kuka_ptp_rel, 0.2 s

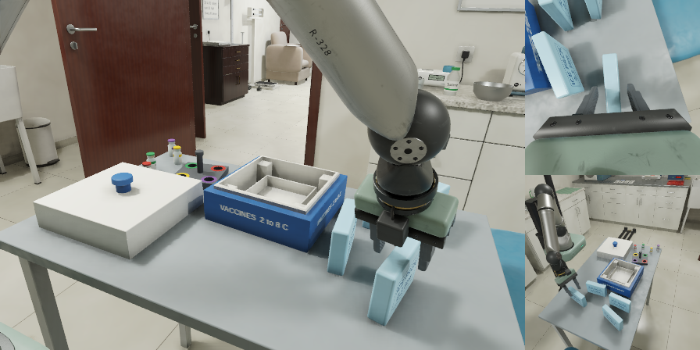R joints 45 28 -6 109 39 28 -69, 440 -397 893, 40 -11 -91, -25 -97 0, 53. Torso joints 467. Camera -23 -378 1190, 84 37 -40, 41 -91 3

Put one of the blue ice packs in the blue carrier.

PTP_REL {A1 0.34, A2 1.20, A3 0.72, A4 -0.22, A5 0.72, A6 -1.03, A7 -0.69}
